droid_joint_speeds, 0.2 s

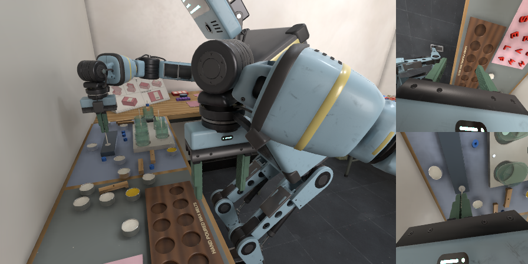R joints 130 24 -89 79 -85 95 -35, 595 -129 104, 0 0 -100, -100 0 0, 2. L joints 139 87 -80 131 -72 108 -43, 344 390 163, 0 0 -100, 100 -1 0, 70. Torso joints 295. Base. Camera 467 688 408, -25 -88 -40, -96 28 -2

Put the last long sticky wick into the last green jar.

[0.18, 0.24, 0.13, 0.57, 0.18, 0.19, 0.36, 1.00, 0.00, 0.00, 0.00, 0.00, 0.00, 0.00, 0.00, 0.37, 0.000, 0.000, 0.000, 0.00]
